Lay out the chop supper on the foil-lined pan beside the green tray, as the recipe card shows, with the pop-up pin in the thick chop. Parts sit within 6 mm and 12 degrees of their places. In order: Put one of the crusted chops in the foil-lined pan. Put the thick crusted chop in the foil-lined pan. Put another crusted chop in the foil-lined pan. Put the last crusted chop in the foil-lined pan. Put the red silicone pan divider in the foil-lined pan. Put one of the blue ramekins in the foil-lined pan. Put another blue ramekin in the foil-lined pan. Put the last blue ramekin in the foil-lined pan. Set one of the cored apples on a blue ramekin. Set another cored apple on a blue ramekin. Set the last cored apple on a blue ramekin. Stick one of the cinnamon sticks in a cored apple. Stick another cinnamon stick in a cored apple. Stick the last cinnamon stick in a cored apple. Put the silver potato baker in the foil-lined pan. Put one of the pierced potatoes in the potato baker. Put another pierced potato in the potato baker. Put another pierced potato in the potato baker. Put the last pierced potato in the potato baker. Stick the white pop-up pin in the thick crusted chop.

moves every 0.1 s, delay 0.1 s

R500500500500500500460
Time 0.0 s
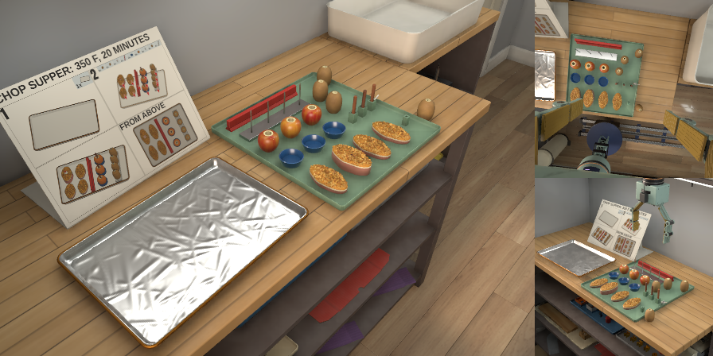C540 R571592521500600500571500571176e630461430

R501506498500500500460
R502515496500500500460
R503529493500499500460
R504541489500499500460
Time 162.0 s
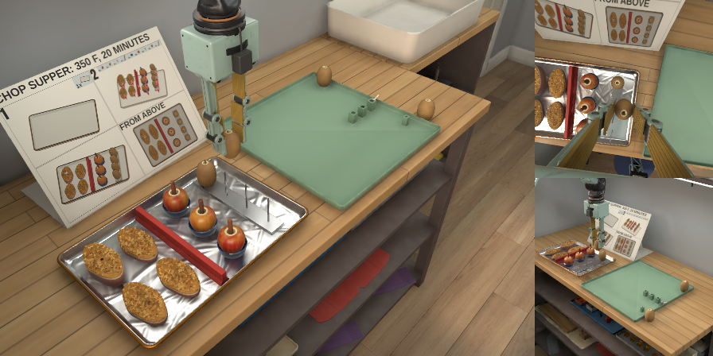C540 R478644450501600502567498574044e565490410

R496509495
R500508500
hold
hold
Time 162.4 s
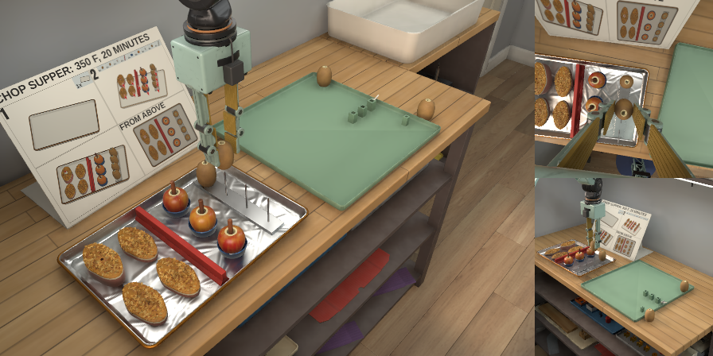C540 R475646446501600500567499574044e563492408

hold
hold
R500507501
R499513501
R499518500
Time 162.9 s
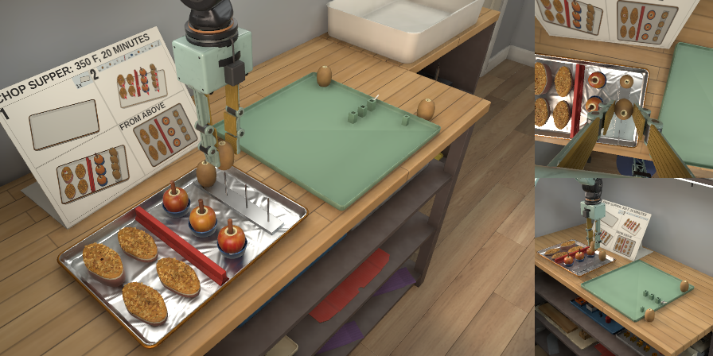C540 R476647446500600500567500574044e563493409

R500517500
R500521500501500501500
R500526500
R500529500
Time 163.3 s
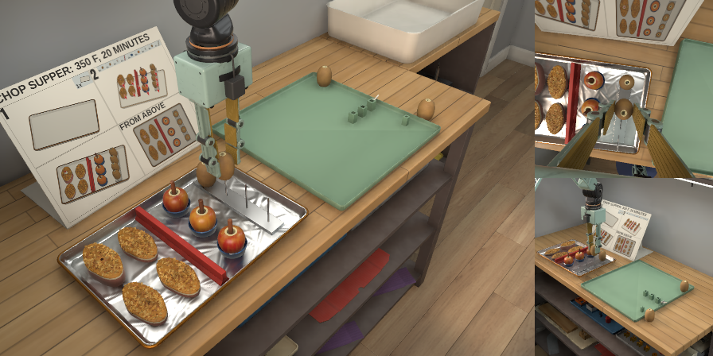C540 R475655446501600500567500574044e560496410

R500526500
R501520500500500501500
R501514500
R500506500
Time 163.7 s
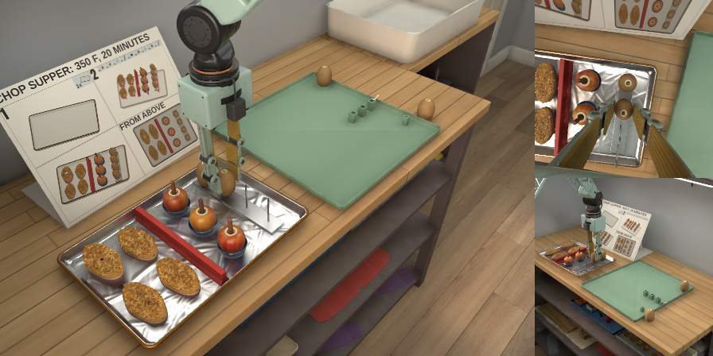C540 R475666446500600500567499574044e556502411

hold
hold
R500500500500500500514
hold
hold
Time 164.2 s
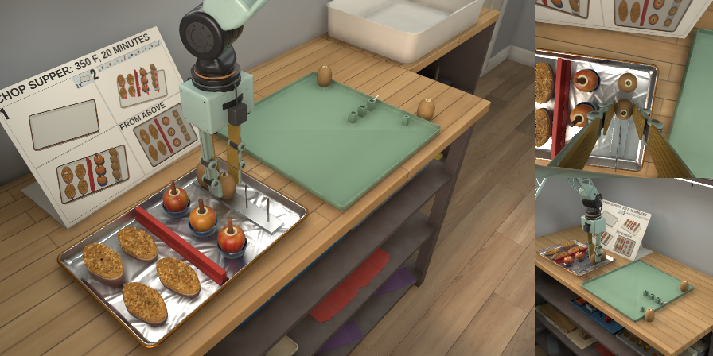C540 R475667446500600500567500574044e555502412

hold
hold
hold
R500498500
R500490500
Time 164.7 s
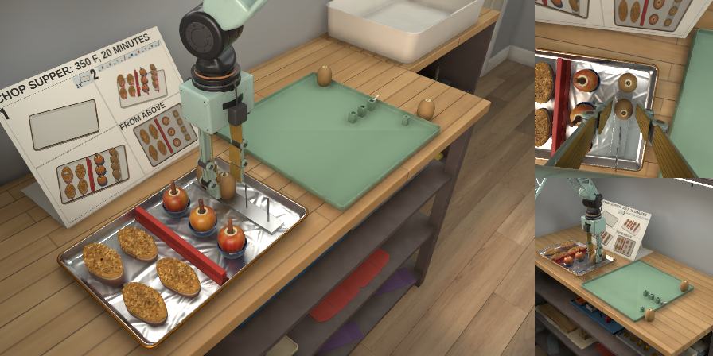C540 R475667446500600500567500574058e555503412

R501480501
R503467505
R507461513
R515466528
